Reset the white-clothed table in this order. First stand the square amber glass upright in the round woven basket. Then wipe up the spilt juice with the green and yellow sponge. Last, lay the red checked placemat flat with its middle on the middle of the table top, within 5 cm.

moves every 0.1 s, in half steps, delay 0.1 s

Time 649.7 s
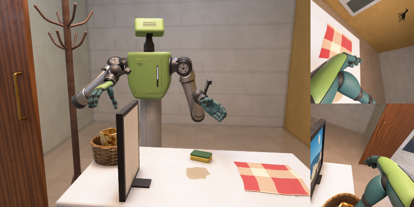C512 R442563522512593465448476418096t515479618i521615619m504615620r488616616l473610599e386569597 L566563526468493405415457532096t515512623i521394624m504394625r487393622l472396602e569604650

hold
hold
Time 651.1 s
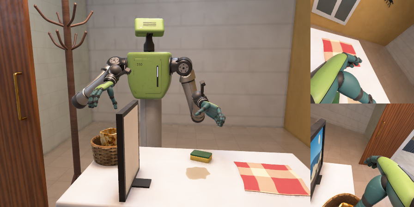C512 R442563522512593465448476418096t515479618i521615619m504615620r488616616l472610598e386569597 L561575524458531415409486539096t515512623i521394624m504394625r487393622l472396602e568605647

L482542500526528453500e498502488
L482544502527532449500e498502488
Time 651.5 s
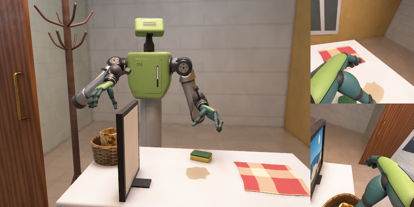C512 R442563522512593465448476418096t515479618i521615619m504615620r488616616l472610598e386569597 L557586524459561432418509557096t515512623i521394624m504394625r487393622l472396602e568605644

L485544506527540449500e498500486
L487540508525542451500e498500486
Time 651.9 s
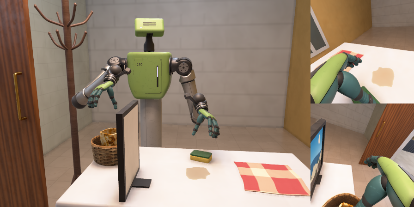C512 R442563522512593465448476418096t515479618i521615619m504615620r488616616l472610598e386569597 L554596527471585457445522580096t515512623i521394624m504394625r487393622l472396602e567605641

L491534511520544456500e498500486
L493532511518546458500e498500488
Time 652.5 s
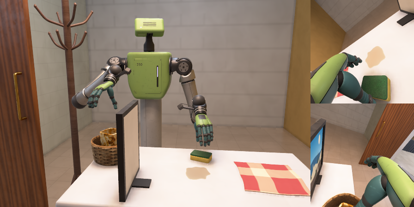C512 R442563522512593465448476418096t515479618i521615619m504615620r488616616l472611598e386569597 L553607531502598482502518598096t515512623i521394624m504394625r487393622l472396602e566605637

L497516508510538473500e499500490
L498512504507534477500e499500492
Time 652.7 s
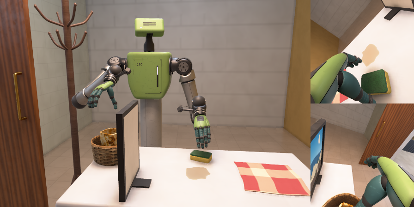C512 R442563522512593465448476418096t515479618i521615619m504615620r488616616l472611598e386569597 L553609532511598486519512597096t515512623i521394624m504394625r487393622l472396602e566605636

L499510504507530481500e499500492
L499508504506524485500e499500494
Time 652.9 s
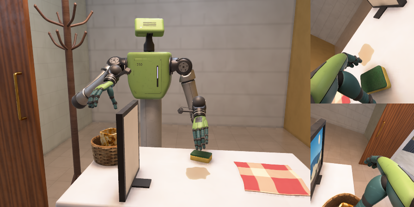C512 R442563522512593465448476418096t515479618i521615619m504615620r488616616l472611598e386569597 L553611533518597486532507594096t515512623i521394624m504394625r487393622l472396602e566605635

L500506502504518488500e499500496
L498504502503512492500e499500496
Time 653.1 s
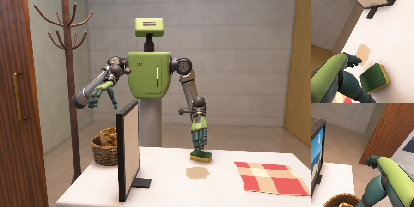C512 R442563522512593465448476418096t515479618i521615619m504615620r488616616l472611598e386569597 L553612533523596487541503591096t515512623i521394624m504394625r487393622l472396602e566605634

L500502502502508496500e500500498
L500502500500504498500
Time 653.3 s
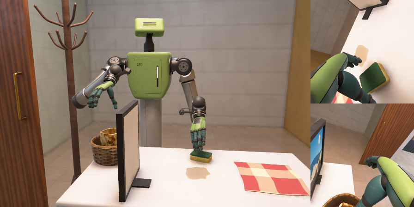C512 R442563522512593465448476418096t515479618i521615619m504615620r488616616l472611598e386569597 L553612533525596486546501589096t515512623i521394624m504394625r487393622l472396602e566605634

hold
hold
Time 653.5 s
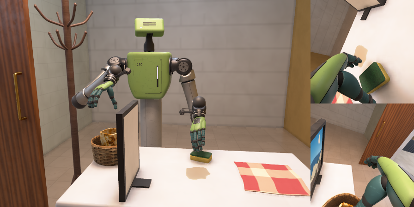C512 R442563522512593465448476418096t515479618i521615619m504615620r488616616l472611598e386569597 L553612533526595486547500588096t515512623i521394624m504394625r487393622l472396602e566605634

hold
L500506500t500496501i500504501m500504500r500505500l500503502
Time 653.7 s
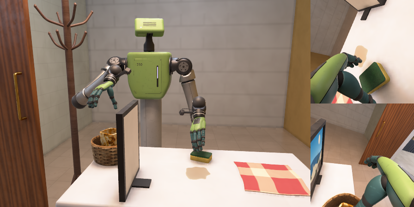C512 R442563522512593465448476418096t515479618i521615619m504615620r488616616l472611598e386569597 L553612533526595486547500588096t515512623i521394624m504394625r487393622l472396602e566605634

L502516498t500490501i500510501m500510500r500510500l500507504
L502530496t500489501m500512500r500512500l500509504
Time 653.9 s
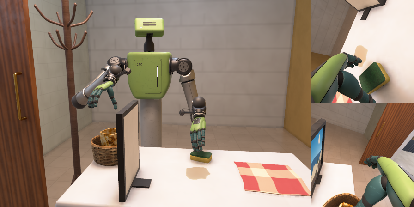C512 R442563522512593465448476418096t515479618i521615619m504615620r488616616l472611597e386569597 L553613533526595486547500588096t515511623i521395625m504394625r487394622l472396602e566605634

L503542494500502500500t500494500m500505500r500505500l500504502
L503542494r500504500l500503501
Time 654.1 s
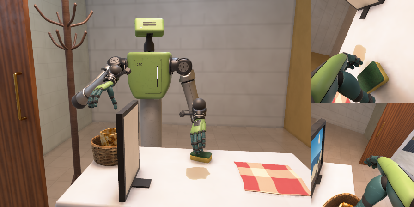C512 R442563522512593465448476418096t515479618i521615619m504615620r488616616l472611597e386569597 L553616533526596486547500588085t515503624i521403626m504403625r487402622l472402606e566605635

L502538496t500490501i500506501m500503500
L502530498t500498500i500502500m500502500
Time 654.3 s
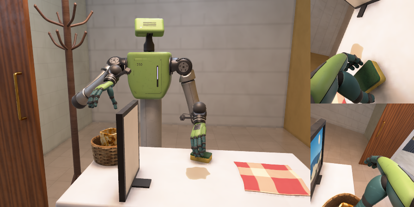C512 R442563522512593465448476418096t515479618i521615619m504615620r488616616l472611597e386569597 L554620532526596486548500588082t515501624i521404625m504404625r488404622l472403606e566605636

L502520498t500492501i500504501
L500510498t500504500i500499500m500501500l501502501
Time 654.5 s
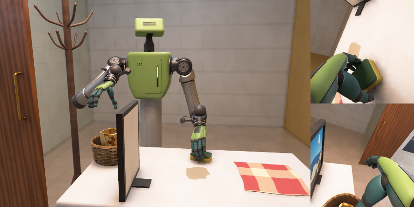C512 R442563522512593465448476418096t515479618i521615619m504615620r488616616l472611597e386569597 L554624532526596486548500588074t515496625i521408626m504406625r488406622l472405607e566605638

hold
Lt500504499
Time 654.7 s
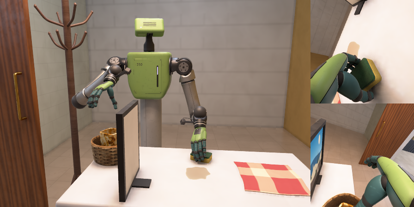C512 R442563522512593465448476418096t515479618i521615619m504615620r488616616l472612597e386569597 L554625532526596486548500588073t515495625i521408626m504406625r488406622l472405607e566605638

L500500500l500499500
Lm500503500r500503500l500507502
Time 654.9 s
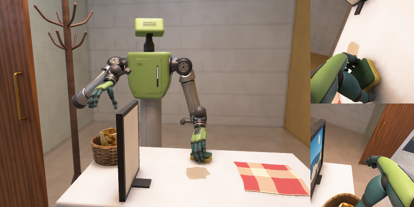C512 R442563522512593465448476418096t515479618i521615619m504615620r488616616l472612597e386569597 L554625532526596486548500588077t515499625i521407626m504407625r488406622l473407608e566605638

Lt500494500i500506500m500508500r500508500l500509502
L500500498t500489500i500510499m500512500r500512500
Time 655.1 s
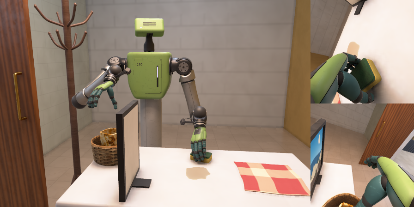C512 R442563522512593465448476418096t515479618i521615619m504615620r488616616l472612597e386569597 L554625532526596486548500588077t515499624i521407626m504407625r488407622l473407608e566605638

Lt500487500m500512500r500512500l500505500
L501500496t500490500i500509500m500505500r500505500l500503500
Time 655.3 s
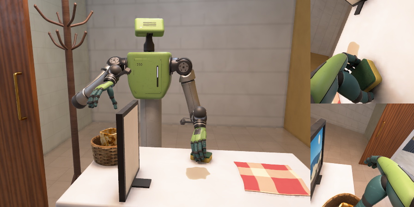C512 R442563522512593465448476418096t515479618i521615619m504615620r488616616l472612597e386569597 L554625532526596486548500588066t515494624i521412626m504414625r488413622l473415610e566605638

Lt500496500m500505500r500504500l500503500
L500500498t499496500
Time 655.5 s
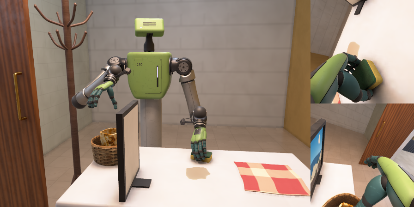C512 R442563522512593465448476418096t515479618i521615619m504615620r488616616l472612597e386569597 L554625531526596486548500588057t516490624i521417625m504418626r488419622l473417609e566605638

L500500498
L501500496t500495500
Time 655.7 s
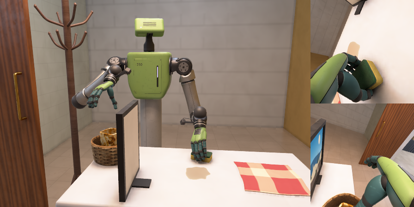C512 R442563522512593465448476418096t515479618i521615619m504615620r488616616l472612597e386569597 L554625531526596486548500588055t515490624i521419626m504420626r488420622l473419610e566605637

Lt500499500m500501500r500503500l500502500
L500500498t501482498i500510499m500505499r500506500l500505500
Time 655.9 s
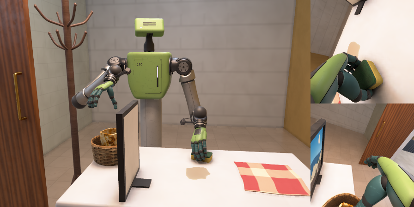C512 R442563522512593465448476418096t515479618i521615619m504615620r488616616l472612597e386569597 L554625531526596486548500588055t515490624i521420626m504420626r488420622l473419610e566605637

L500500498t502466493i500518497m500510498
L501498496t503456487i499523494m500513496r500506500l500504500
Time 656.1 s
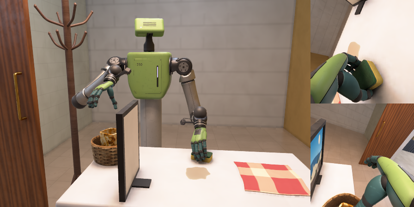C512 R442563522512593465448476418096t515479618i521615619m504615620r488616616l472612597e386569597 L554625530526596486548500588053t515489624i521421626m504421626r487422622l473421610e566605637

L500490498500502498500t502467490i499519495m500513497r500508500l500506500
L498478500t500483496i500513498m500510499r500510500l500508500
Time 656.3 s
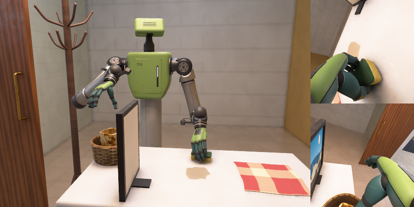C512 R442563522512593465448476418096t515479618i521615619m504615620r488616616l472612597e386569597 L554625530526596486548500588029t517472622i521429624m504426624r487424622l473424610e566605636

L498458498t499497500i500507500m500506500r500510499l500508500
L502446488500498500500t499500501i500505500m500504500r500509499l500506500
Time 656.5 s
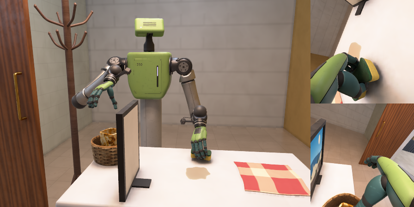C512 R442563522512593465448476418096t515479618i521615619m504615620r488616616l472612597e386569597 L554623530527595486549500587020t517467621i520432624m504430624r487428622l472428610e566605635

L505454462500492500500t499498500i500505500m500504500r500508499l500505500
L505474434500488500500t498497500i500504500
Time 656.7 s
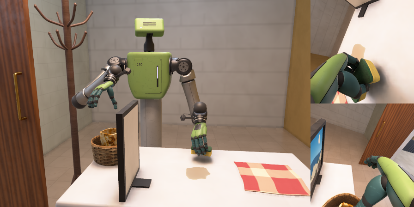C512 R442563522512593465448476418096t515479618i521615619m504615620r488616616l472612597e386569597 L554617529527595485548500588027t517473623i520432625m504431625r487431622l472432610e567605632

L504498420500486500500t498496500i500503500m500503500e471494426
L506518424500484500500t498496499l500502500
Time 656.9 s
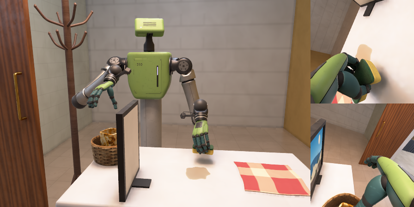C512 R442563522512593465448476418096t515479618i521615619m504615620r488616616l472612597e386569597 L555614522527595487544500590030t517477624i521432625m504432625r487434622l472435610e566604624

L505540444
L502554468t499494499i501503499r501504499
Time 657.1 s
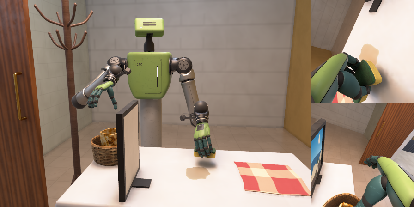C512 R442563522512593465448476418096t515479618i521615619m504615620r488616616l472612597e386569597 L555615514528595489539499592034t517480625i520431626m504432626r487434622l472435610e562603617

L500548488t499493499
L500532498m500502500
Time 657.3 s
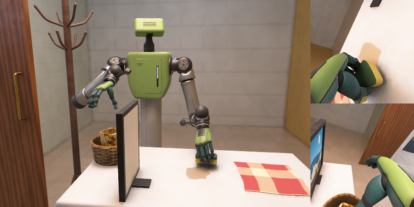C512 R442563522512593465448476418096t515479618i521615619m504615620r488616616l472612597e386569597 L556621510528595489538499593036t516482625i521431626m504432626r487435622l472436610e561603616

L500518502t498493500i500503500
hold
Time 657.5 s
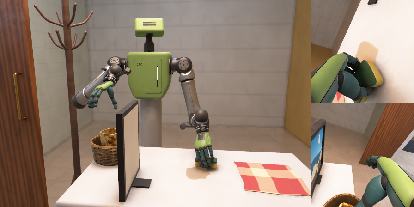C512 R442563522512593465448476418096t515479618i521615619m504615620r488616616l472612597e386569597 L556625509528595489538499593037t517483625i521431625m504432626r487435622l472436610e561603617

hold
Lt499492499
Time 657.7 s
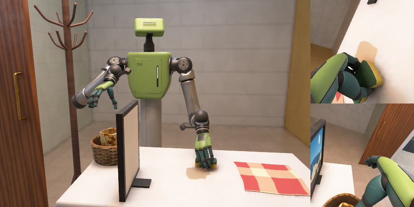C512 R442563522512593465448476418096t515479618i521615619m504615620r488616616l472612597e386569597 L556625509528595489538500593038t516484625i521431626m504432626r487435622l472436610e561603617

L500504500
L497504490
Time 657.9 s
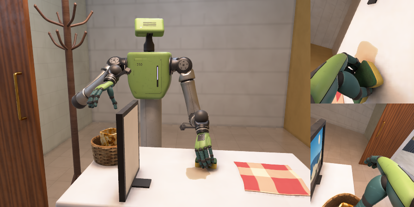C512 R442563522512593465448476418096t515479618i521615619m504615620r488616616l472612597e386569597 L556625509528595488538500593038t516485625i521431626m504432626r487435622l472436610e561603617

L493504477
L484502456i500501500
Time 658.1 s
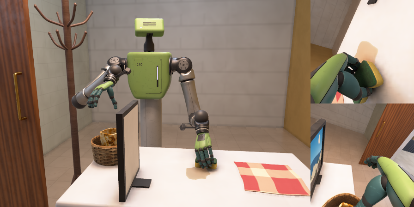C512 R442563522512593465448476418096t515479618i521615619m504615620r488616616l472612597e386569597 L555625509528595489538500593038t516485625i521432626m504432626r487435622l472436610e561603616

L474502436
L469504425
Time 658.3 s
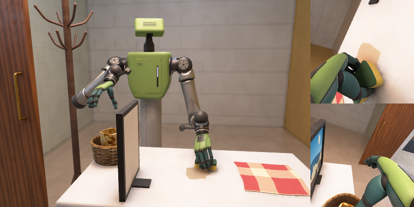C512 R442563522512593465448476418096t515479618i521615619m504615620r488616616l472612597e386569597 L554625504528595489538500593038t516485625i521433626m504432626r487435622l472436610e559602612

L467504425e495468429
L469504425e497464431
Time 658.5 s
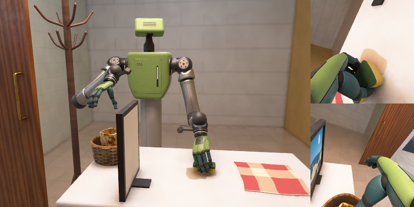C512 R442563522512593465448476418096t515479618i521615619m504615620r488616616l472612597e386569597 L551625496528595489538500593038t516485625i521433626m504432626r487435622l472436610e557600605

L471504426e482464433
L460504434e486464440
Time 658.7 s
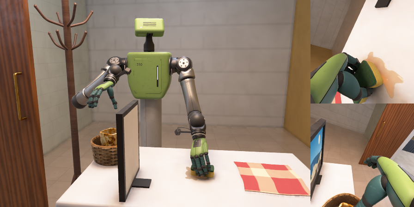C512 R442563522512593465448476418096t515479618i521615619m504615620r488616616l472612597e386569597 L548625488528595489537499593038t516486625i521433625m504432626r487435622l472436610e557596597

L454504454e490470454
L446504483e487486478
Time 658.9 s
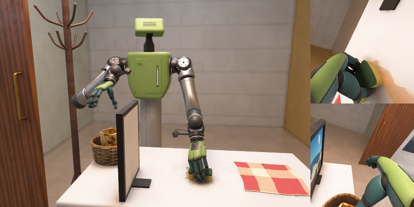C512 R442563522512593465448476418096t515479618i521615619m504615620r488616616l472612597e386569597 L544625481528595489537500593038t516486625i521433625m504432626r487435622l472436610e555592590

L440504514e496504503
L460504543e510520530
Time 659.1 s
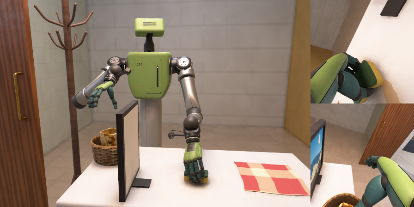C512 R442563522512593465448476418096t515479618i521615619m504615620r488616616l472612597e386569597 L538625478528595489537500593038t516485625i520432626m504432626r487435622l472436610e553590587

L488504561e522530547
L511504572
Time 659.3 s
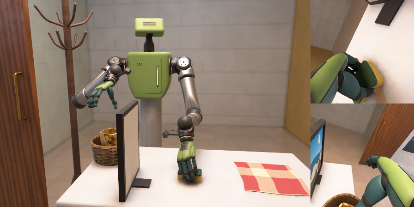C512 R442563522512593465448476418096t515479618i521615619m504615620r488616616l472612597e386569597 L533625482528595489537500593039t516485625i521430626m503432626r487435622l472436610e554592590

L524504578
L532504579
